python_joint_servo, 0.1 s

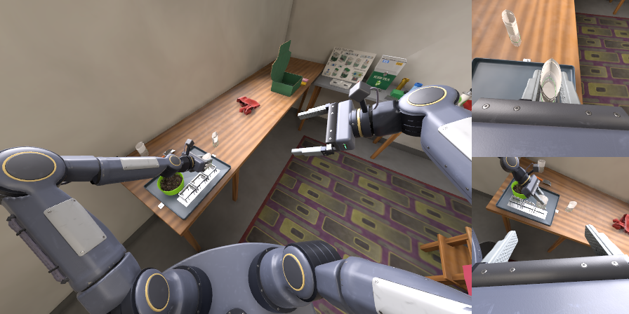R joints 0 -23 -14 106 27 70 84, 350 -230 433, 53 61 -59, 84 -43 33, 110. L joints 17 43 30 110 6 -6 121, 559 54 130, 57 -57 -59, -70 -71 0, 29. Torso joints 486. Base. Camera 48 11 719, 64 -13 -76, -17 -98 2
right.servo_j([0.008, -0.400, -0.240, 1.852, 0.467, 1.219, 1.457])
right.gripper.move(0.110)
left.servo_j([0.302, 0.756, 0.522, 1.923, 0.103, -0.109, 2.110])
left.gripper.move(0.029)
torso.move(0.486)
base.move(0.000, 0.000, 0.000)

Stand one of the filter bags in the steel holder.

left.servo_j([0.349, 0.806, 0.560, 1.918, 0.070, -0.125, 2.084])
left.gripper.move(0.027)
